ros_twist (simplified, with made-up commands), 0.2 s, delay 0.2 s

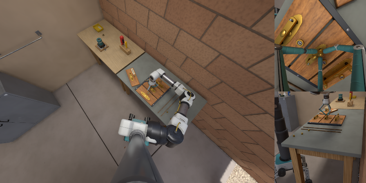R 535 -59 30, -1 0 -100, 93 -36 -1, 22, tips 0 -17 168, 15 8 167, -15 9 168. Base. Camera 34 5 1125, 35 8 -93, 21 -98 0

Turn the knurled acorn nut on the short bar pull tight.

twist: {linear: {x: 0.001, y: 0.001, z: 0.000}, angular: {x: 0.05, y: 0.01, z: 1.19}}
gripper: {position: 0.013}
thumb: {thumb_x: 0.000, thumb_y: 0.025, thumb_z: 0.000}
index: {index_x: -0.021, index_y: -0.008, index_z: 0.006}
middle: {middle_x: 0.026, middle_y: -0.016, middle_z: -0.001}
cmd_vel: {linear: {x: 0.000, y: 0.000}, angular: {z: 0.00}}
